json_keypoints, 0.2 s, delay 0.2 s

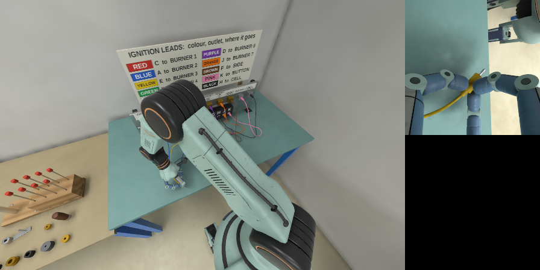R 294 195 850, -45 -26 -86, -81 53 26, 9, tips 0 -15 132, 8 5 129, -10 8 131. Base. Camera 40 181 1547, 57 -24 -78, -38 -92 0
{"arm": {"points": [347.3, 226.7, 952.7, 305.3, 187.7, 846.4, 282.0, 203.1, 853.8], "thumb": [0.0, -14.6, 131.8], "index": [8.1, 4.8, 128.6], "middle": [-10.4, 8.2, 131.4]}, "base": [0.0, 0.0, 0.000]}

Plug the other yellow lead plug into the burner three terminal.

{"arm": {"points": [348.5, 227.2, 970.0, 301.7, 190.1, 865.5, 285.6, 200.8, 870.8], "thumb": [0.0, -10.7, 129.3], "index": [8.6, 5.3, 129.3], "middle": [-7.1, 1.4, 127.2]}}
